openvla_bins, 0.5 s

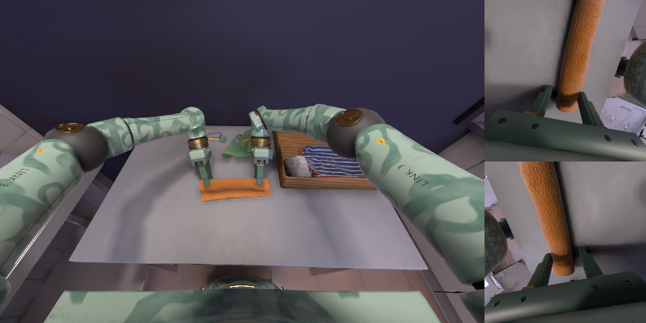R 60 62 596, -1 96 28, -1 -28 96, 50. L -125 65 593, 18 94 28, 2 28 -96, 50. Base. Head 0 52. Camera 1338, 0 -62 -79

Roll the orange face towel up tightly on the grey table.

128 136 126 127 127 129 102 128 136 126 127 128 128 96 128 128 128 128 128
